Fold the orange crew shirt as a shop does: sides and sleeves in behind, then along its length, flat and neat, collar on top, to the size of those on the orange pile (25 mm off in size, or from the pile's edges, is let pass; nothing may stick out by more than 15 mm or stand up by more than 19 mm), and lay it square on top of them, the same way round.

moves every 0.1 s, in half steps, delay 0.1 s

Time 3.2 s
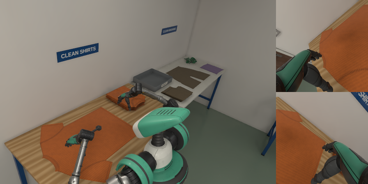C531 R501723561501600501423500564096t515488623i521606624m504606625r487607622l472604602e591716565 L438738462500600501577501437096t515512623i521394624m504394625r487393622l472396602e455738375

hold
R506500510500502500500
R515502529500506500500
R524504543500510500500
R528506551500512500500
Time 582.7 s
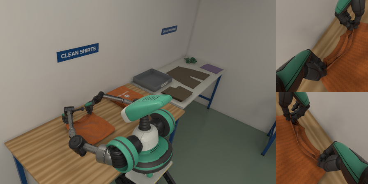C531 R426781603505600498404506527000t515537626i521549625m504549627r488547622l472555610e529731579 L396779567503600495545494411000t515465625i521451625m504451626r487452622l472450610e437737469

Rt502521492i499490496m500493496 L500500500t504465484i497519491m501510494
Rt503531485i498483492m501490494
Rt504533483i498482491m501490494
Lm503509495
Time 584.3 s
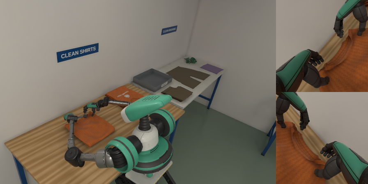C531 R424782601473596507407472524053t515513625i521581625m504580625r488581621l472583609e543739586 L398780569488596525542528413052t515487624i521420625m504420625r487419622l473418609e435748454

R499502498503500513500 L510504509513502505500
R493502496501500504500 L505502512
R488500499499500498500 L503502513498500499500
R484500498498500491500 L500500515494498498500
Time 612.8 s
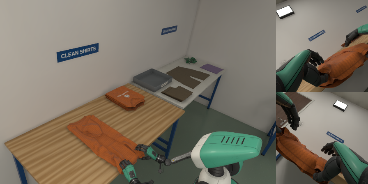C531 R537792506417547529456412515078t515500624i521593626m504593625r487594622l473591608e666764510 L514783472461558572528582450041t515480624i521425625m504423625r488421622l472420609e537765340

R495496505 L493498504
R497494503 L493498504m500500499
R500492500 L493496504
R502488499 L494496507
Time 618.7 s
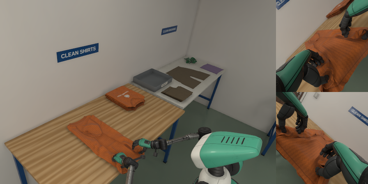C531 R533787509461591513414459530042t515518624i521575625m504575626r487576622l473577610e654743521 L505785481489598518552521417042t515482624i521425625m504425625r488424622l472422609e519742364

R496500501494500484500 L499502502484498490500
R500498500498500493500 L499500502
hold
hold
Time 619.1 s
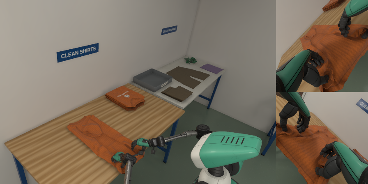C531 R532787510471595510410469532042t515518624i521575625m504575626r487576622l473577610e650738522 L505786481495599509554510416042t515482624i521425625m504425625r488424622l472422609e518740369

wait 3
R500500500
hold
R501500498t500505500i500496500m500495500r500495500l500497500 L501500498t500496500i500504500m500504500r500505500l500505500
R502500499t500506500r500494500 L503500497502500501500t500495500i500505500l500506500
R505500497i500496500m500494500r500494500l500497500 L503500495i500505500m500504500r500505500l500506500
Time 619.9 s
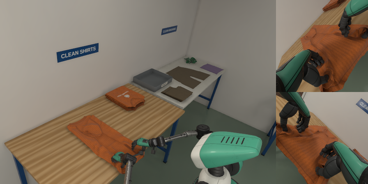C531 R532787509471595510410469532037t515521624i521573625m504573626r487573622l473576610e650738522 L505786481494599509554510416038t515480624i521427625m504427625r488427622l472425609e518741369

R507502498501500498500t500504500i500496500m500495500r500494500l500496500 L503500495501500502500t500496500i500505500m500504500r500505500l500506500
Rt500504500i500496500m500495500r500494500 L503500495501500502500t500497500i500505500m500504500r500505500l500505500
R504502499i500496500m500494500r500494500l500496500 L506500493t500497500i500505500m500504500r500505500l500505500
R507500498498500499500t500504500i500496500m500494500r500494500l500495500 L506500493502500501500t500496500i500505500m500504500r500505500l500505500
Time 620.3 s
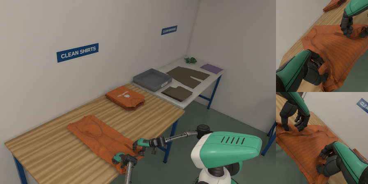C531 R533788509472595511410470532026t515526624i521568625m504566626r487566622l473571610e650738522 L505786480493599510554512417028t515475624i521433625m504432625r488433622l472432609e518741368

R507500498t500504500i500496500m500494500r500494500 L506500493i500505500m500504500r500505500l501505500e498494491
R505500497499500498500t500504500i500496500m500494500r500494500l500495500 L503500495504500501500t500496500i500506500m500504500r500505500l501505500
R505502497t500504500i500496500m500494500r500494500l500495500 L503500495t500496500i500506500m500504500r500506500l500505500
R505502497t500504500i500496500m500494499r500494500l500494500 L503500495501500502500t500496500i500506499m500504500r500506500l500505500
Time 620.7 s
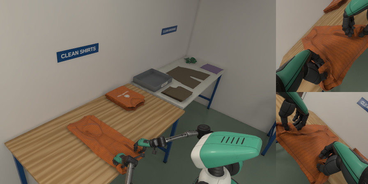C531 R535788509473596510410471532015t515531624i521563625m504559626r487558622l473565610e651738522 L506786479493599512554514417018t515471624i521439626m504437625r488439622l473438609e518740366

R507502498t500504500i500495500m500494499r500494499l500494500 L504500493501500502500t500496500i500506499m500504500r500506500l500505500
R506500500t500504500i500495500m500495500r500494499l500494500 L504500493t500496500i500506500m500504500r500506500l500505500
R506500500501500498500t500505500i500495500m500495500r500494500l500494500 L504502493502500501500t500496500m500504500r500506500l500505500
R504502499t500505500i500495500m500495500l500494500 L503500495t500495500i500506500m500504500r500506499l500505500
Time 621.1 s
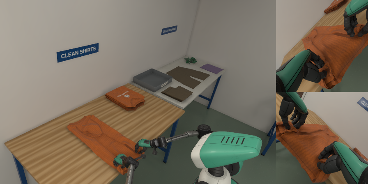C531 R536788508473596510410471532004t515535624i521557625m504552626r487551621l472558610e652738522 L507786478491599513553516417008t515467624i521445626m504442625r488447622l472445609e518741364

R505502497499500498500t500505500i500495500m500495500r500497500l500494500 L503502497502500501500t500495500i500507499m500504500r500505499l500505500
Rt500506500i500495500l500494499 L502500499t500494500i500507498m500505500l500504500
Rt500508499i500494499 Lt500493499m500505500
Rt500506499i500493498 Lt500497499m500506499
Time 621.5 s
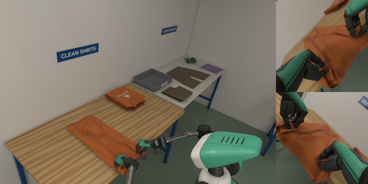C531 R536789508474596509409472532000t515536626i521553626m504550627r487547622l472550609e652738522 L507786477491599514553517417002t515465625i522449626m504446626r487452621l472451609e518741363

Rt501515495i499493497m501494497 Li499502499m500506499
Rt502527489i498487495m501491495 Lt500492498i499504499m500502499
Rt504537482i498482492m501488493 Lt501479493i499510496m500504497
Lt503469487i498516493m501507495
Lt504465484i498519491m501509495
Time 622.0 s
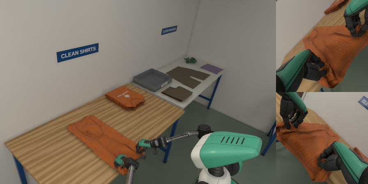C531 R536789508474596509409472532000t515538626i520552626m504550627r487547622l472549609e652738522 L507786477491599514553517417001t515464625i522448626m504448626r487452621l472451609e518741363

Lt504466484
R502498499501500502500 L502498499503502503500
R505496497501498504500 L502496499505502503500
R507494496502498507500 L504494499509504506500
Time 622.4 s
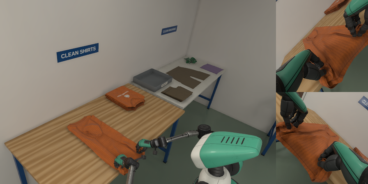C531 R536788508474596509410472532000t514538626i519552626m504550627r487547622l472549609e652738522 L508786477491598515553518417000t515462625i519448626m504448626r487452621l472451609e518741363

R508494494502498507500 L504492499509504506500
R508494492504498509500 L504492499511504507500
R506492491504496509500 L504492499511504505500
R506492491503496511500 L506494500513504507500
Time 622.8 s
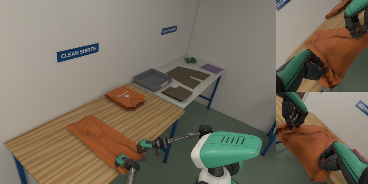C531 R538787507469594511411467530000t514538625i519552626m504550627r487547622l472549609e655739522 L508785477487597521550525417000t515462625i519448626m504448626r487452621l472451609e519742360

R506492491503496511500 L508494500513504507500
R508496492505496514500 L510494503514506508500
R507498489505496514500 L509494504514506508500
R505498487504494516500 L511498505514506508500
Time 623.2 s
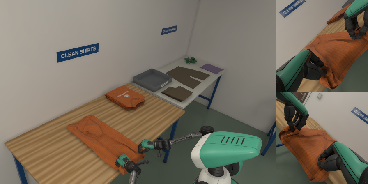C531 R539786505461591512413459526000t514538625i519552626m504550627r487547622l472549609e659740522 L509783478483594530546535418000t515462625i519448626m504448626r487452621l472451609e520743357

R502498486504494516500 L511498505514506508500
R500498485504494516500 L513500507514506508500
R498500485505494514500 L514500510514506508500
R498500485505494514500 L514500510515506506500i500520491
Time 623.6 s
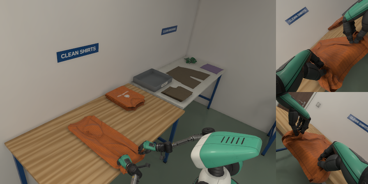C531 R539785503451586513417449522000t514538625i519552626m504550627r487547622l472549609e662744521 L511783479479589540540546421000t515462625i519448626m504448626r487452621l472451609e521746354

R498500485503494513500 L513500507513506505500
R500502485503496513500 L511502507511506505500
R499504487503498513500 L511502507511504505500
R499504489501498511500 L511506507509504504500
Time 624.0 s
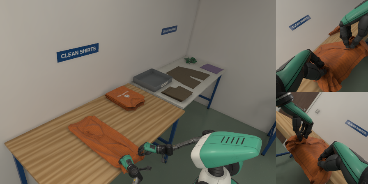C531 R538785500443581513421441517000t514538625i519552626m504550627r487547622l472549609e664747519 L514783482477584549535554424000t515462625i521448626m504448626r487452621l472451609e523750353

R498506491501498511500 L509506504507504504500
R500504494502498509500 L507506504507504504500e504508499
R500508494502498509500 L507506504508502502500
R499504496502500507500 L505504503506502502500
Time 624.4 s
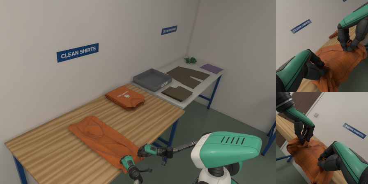C531 R538786498437576513425435515000t514538625i519552626m504550627r487547622l472549609e665751517 L515784483476580555531559426000t515462625i521448626m504448626r487452621l472451609e524753353

hold
R501500498
hold
L502500501
hold
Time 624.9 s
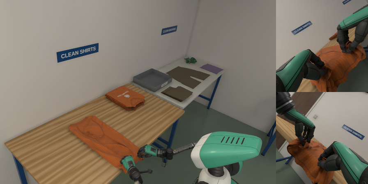C531 R537787497434574514427433515000t514538625i519552626m504550627r487547622l472549609e666753516 L516784484476579557530562427000t515462625i521448626m504448626r487452621l472451609e525754353

hold
Rt503526489i501490496m501496497r499507502l498506502 L498498501496500499500t502476490i499511495m500502498r499494502l498494502
R496500499t501496500i502516502m500520502r498526504l496524504e495494503 L497498503491500496500t500505500i501486502m500484502r498476504l495476503
R496500501t501467501i502538501m500536501r499539502l498538500 L497498505487500495500t500533501i501464501m500465501r498461502l498463500
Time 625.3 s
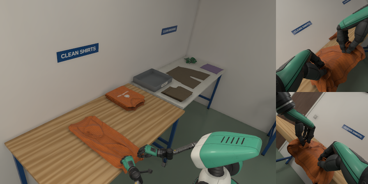C531 R537787497434574514427433515000t514538625i520552626m504550627r487548622l471550609e666753516 L516784484476579556530561427000t515462625i521447626m504447626r487451622l472450610e525754353

R495500503t501460500i500541498m500538499r499538498l502533497 L497500503487500495500t500540500i500460499m500464500r500465499l502463496
R496502501t500465498i500528497r502523497l503520496 L498500501491500496500t500535499r502480498l503479496
Rm500514497r502512497l502512496 L498500499493498496500t500520497m500487498r502489498l502489496
R500500500l502507497 L501500498492498498500t500506499r501493498l502495498
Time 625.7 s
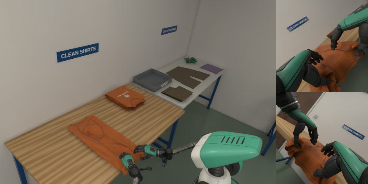C531 R536787497434574513427433515072t516504625i521593626m504590627r486592623l470590609e665753517 L516785484479584550532554422073t515497625i521408626m504410626r486411623l470408608e522750356

R502502499500502500500 L501500496492498498500
R505502497 L504500493494498498500
R507500496500502500500 L504500491495498497500t500499500r500499500
R509500496500504500500 L505502489497496497500t500499500
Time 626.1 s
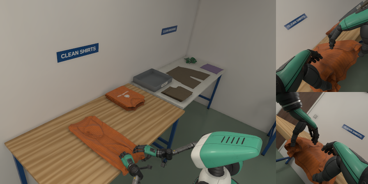C531 R537788497434574514427433515084t515497624i521596625m504596625r487596622l472596606e665753516 L516785483480587545534549420084t515503624i521405626m504404625r487404622l472404606e522748356

R509500496500504500500 L505502489
R507500498 L505502487498498499500
R506500500500502500500 L505500489500498500500
R507500498499502502500 L505500489502498501500
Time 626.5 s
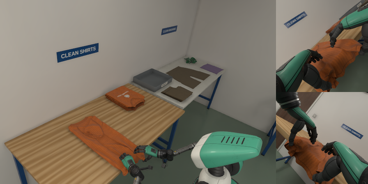C531 R538788496435574515428433517084t515497624i521596625m504596625r487596622l472597606e666753516 L517786481481588543536547420083t515502624i521405626m504404625r487404622l472403606e522748355

R509500498501504502500 L507502487503498503500
R511500499 L508502486505498503500
R509500498501502502500 L510502486507498504500
R508500500501502504500 L508502486509498504500
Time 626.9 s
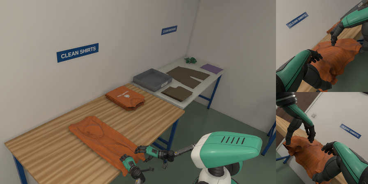C531 R540788496434573517429432518084t515497624i521596625m504596625r487596622l472597606e667754516 L518786479479587545537550422083t515502624i521405626m504404625r487404622l472403606e523749352

R508500502501502504500 L508502486511498505500
R508500502501502504500 L507502487511498505500
R508500502501502504500 L509502490511498505500
R506502502501502504500 L506502491511498507500
